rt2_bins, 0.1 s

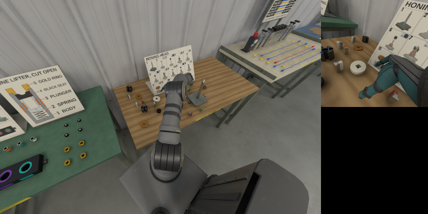R 413 -380 59, 3 47 -88, 100 -7 0, 53, tips 13 -5 104, 13 84 105, 5 36 62. Base. Camera -9 104 732, 42 -43 -80, -72 -70 0

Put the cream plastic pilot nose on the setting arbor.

0 136 138 129 128 128 126 87 128 128 128 128 128 128 128 128 128 128 128 128
